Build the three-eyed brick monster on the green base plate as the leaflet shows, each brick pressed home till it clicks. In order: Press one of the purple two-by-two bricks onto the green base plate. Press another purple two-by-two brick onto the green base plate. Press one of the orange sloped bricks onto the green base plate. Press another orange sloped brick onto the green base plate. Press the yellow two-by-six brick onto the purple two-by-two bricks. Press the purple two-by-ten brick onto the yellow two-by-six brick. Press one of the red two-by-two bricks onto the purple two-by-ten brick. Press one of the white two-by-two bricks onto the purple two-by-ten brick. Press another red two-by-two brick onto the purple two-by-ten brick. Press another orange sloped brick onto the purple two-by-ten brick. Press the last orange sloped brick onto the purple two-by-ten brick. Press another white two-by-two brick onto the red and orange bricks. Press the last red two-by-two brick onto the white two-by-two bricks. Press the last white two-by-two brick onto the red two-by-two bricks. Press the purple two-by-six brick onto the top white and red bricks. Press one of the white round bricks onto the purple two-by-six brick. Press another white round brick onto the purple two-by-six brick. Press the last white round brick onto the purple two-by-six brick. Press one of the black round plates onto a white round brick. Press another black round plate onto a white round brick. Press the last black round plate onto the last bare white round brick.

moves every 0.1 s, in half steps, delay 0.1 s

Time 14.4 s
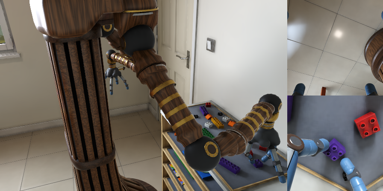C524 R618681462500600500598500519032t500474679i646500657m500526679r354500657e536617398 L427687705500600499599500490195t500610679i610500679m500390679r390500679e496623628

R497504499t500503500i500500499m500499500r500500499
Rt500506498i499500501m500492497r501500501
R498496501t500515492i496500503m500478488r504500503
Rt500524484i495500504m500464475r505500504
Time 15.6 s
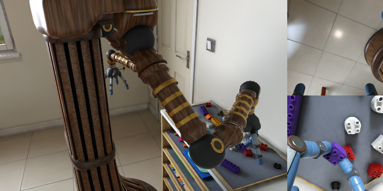C524 R603673481501600499597499523025t500478677i630500671m500522677r370500671e540615398 L427687705500600499599500490195t500610679i610500679m500390679r390500679e496623628

R432502583501492502500e526510534
R431508586503494501500e532508536
R434510582503494501500e542496534
R438512576501494502500e535506544
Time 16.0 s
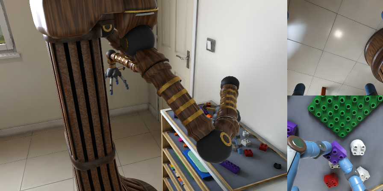C524 R589674500501600499596499528025t500478677i630500671m500522677r370500671e547615404 L427687705500600499599500490195t500610679i610500679m500390679r390500679e496624628

R449516562501494502500e519518542
R467522539
R482520519
hold
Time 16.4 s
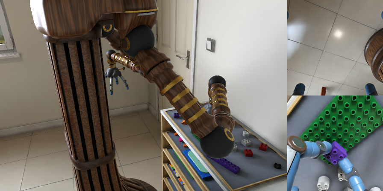C524 R579678512500600499595500531025t500478677i630500671m500522677r370500671e551618412 L427687705500600499599500490195t500610679i610500679m500390679r390500679e496624628

hold
R499500498
R499500498
R498500496500498500500
R498502495499498498500
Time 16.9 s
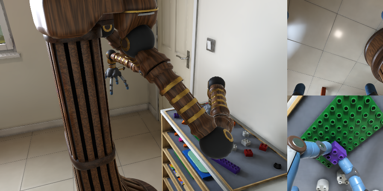C524 R579679512500600499595500531025t500478677i630500671m500522677r370500671e551618412 L427687705500600499599500490195t500610679i610500679m500390679r390500679e496624628

R498504495
R498504496499500498500
hold
hold
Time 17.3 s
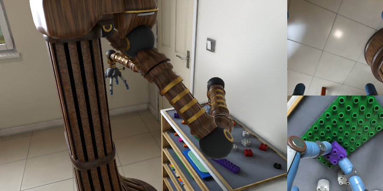C524 R579680511501600499595499532025t500478677i630500671m500522677r370500671e551618412 L427687705500600499599500490195t500610679i610500679m500390679r390500679e496624628

R499502498
R499504498
R497506499
R497510499
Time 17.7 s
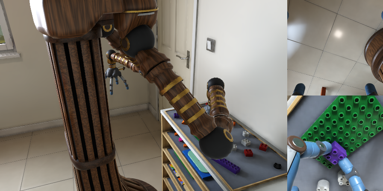C524 R579680511501600499595499532025t500478677i630500671m500522677r370500671e551618412 L427687705500600499599500490195t500610679i610500679m500390679r390500679e496623628

R497516499
R499518498t500523486i499500500m500463474r501500500
R499514498
Ri499500501r501500501
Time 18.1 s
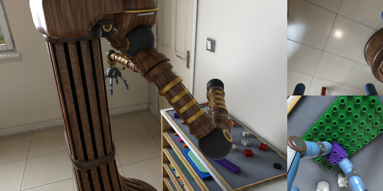C524 R579681511501600499595499532024t500478677i629500671m500522677r371500671e550618412 L427687705500600499599500490195t500610679i610500679m500390679r390500679e496623628

Rt500524485i495500503m500464476r505500503
hold
Ri498500501r502500501
R499510498t500512493i502500499m500481489r498500499
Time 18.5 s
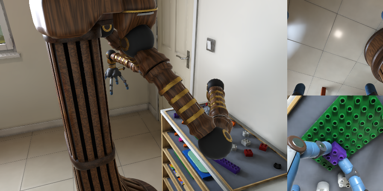C524 R579681511501600499595499532024t500478677i625500673m500522676r375500673e550618412 L427687705500600499599500490195t500610679i610500679m500390679r390500679e496624628

R500504500t500499500i504500498m500499500r496500498
R500502500m500501500
Rt500499500m500502500
R497500499t500499500m500502500
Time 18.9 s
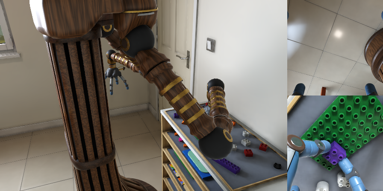C524 R579681512501600499595500532029t500476677i628500671m500524677r371500671e551618412 L427687705500600499599500490195t500610679i610500679m500390679r390500679e496624628

Rt500498500m500502500
R495486502t500497500m500503500
R492464510500502500500e519488509
R479458531500506500500i501500499r499500499e546474523
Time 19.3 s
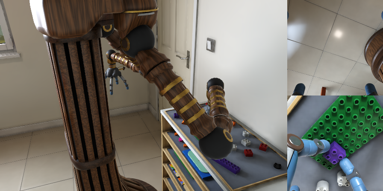C524 R578679512501600499595499532034t500473677i628500672m500527677r372500672e551618412 L427687705500600499599500490195t500610679i610500679m500390679r390500679e496624628

R462472563500510500500t500497501i509500493m500503501r491500493e553486551
R450488584500512500500t500497501i510500492m500504501r490500492e557494573
R445496593500512500500t500496501i511500492e561488582
R445498593503514501500i515500488m500503501r485500488e553490588
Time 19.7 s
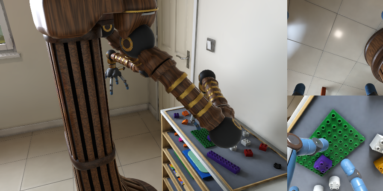C524 R569674530501600498597499523041t500470678i632500669m500531678r369500669e565614427 L427687705500600499599500490195t500610679i610500679m500390679r390500679e496623628

R444500591503514501500i515500488r485500488e532506591
R445500588503514501500i511500491e532500595
R445498588502514499500i508500493e526500598
R446500590502512499500i503500497r497500497e505516599
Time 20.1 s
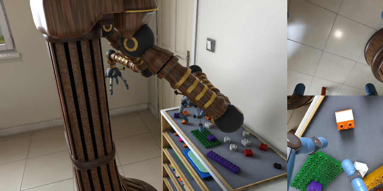C524 R556674550501600498599500511044t500468678i645500659m500532678r355500658e572614449 L427687705500600500599500490195t500610679i610500679m500390679r390500679e496623628

R446502590503512501500e491524596
R447502587503514501500e486522592
R451504581504512500500e484520586
R460508566504510498500e483514569
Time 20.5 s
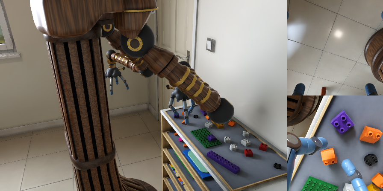C524 R546675568500600498600500502044t500468678i646500657m500532678r354500658e570618466 L427687705500600499599500490195t500610679i610500679m500390679r390500679e496623628

R472514545504508498500e486510546
R485514524
R494506507
hold
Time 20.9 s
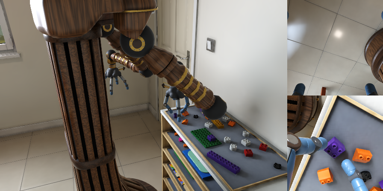C524 R541677577500600499600500498044t500468678i646500657m500532678r354500657e567621478 L427687705500600499599500490195t500610679i610500679m500390679r390500679e496623627

hold
hold
hold
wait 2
R500498496
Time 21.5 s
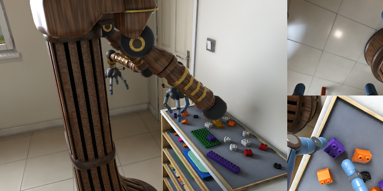C524 R541677577500600500600500498044t500468678i646500657m500532678r354500657e567621478 L427687705500600499599500490195t500610679i610500679m500390679r390500679e496623628

hold
hold
hold
R498518496t500505500m500495500
R499536494500502500500t500510500m500490500
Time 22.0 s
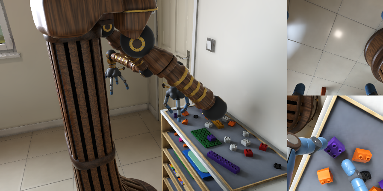C524 R541677577500600500600500498044t500468678i646500657m500532678r354500657e567621477 L427687705500600499599500490195t500610679i610500679m500390679r390500679e496623628

R499528494t500503500m500497499
Rt500510495i495500504m500484492r505500504
Rt500503500i500500501m500497500r500500501
Rt500499501m500503502
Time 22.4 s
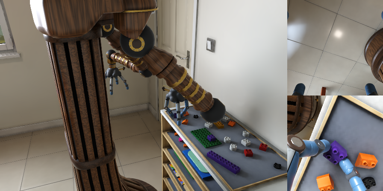C524 R541683576500600500600500497028t500476677i644500659m500523676r356500659e565623476 L427687705500600499599500490195t500610679i610500679m500390679r390500679e496623628

Rt500508496i499500501m500489494r501500501
R501494497t500519488i493500506m500472482r507500506
R504476489500498500500t500525484m500464475
R512460477500496500500t500523485i492500506m500466477r508500506e518484486
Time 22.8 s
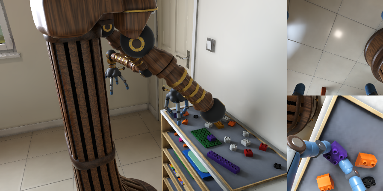C524 R541682576500600500600500497026t500477677i643500660m500523677r357500660e566623476 L427687705500600499599500490195t500610679i610500679m500390679r390500679e496623628

R529456452501490502500t500523485i492500506r508500506e528476459
R545460429500486500500i492500506r508500506e533468432
R554476416500484500500i492500505r508500505e548444417
R556492411498484501500i492500505r508500505e545440410
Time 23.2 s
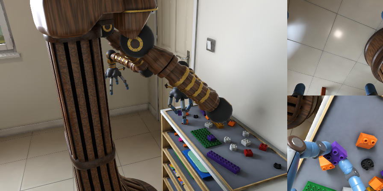C524 R547673567501600501600499504025t500478676i633500668m499522676r367500668e571618466 L427687705500600499599500490195t500610679i610500679m500390679r390500679e496623628

R557498408498482501500i492500505r508500505e524456408
R556498411498482501500i492500505r508500504e510466406
R556498411498484501500e503464409
R556502411498484501500e499462410
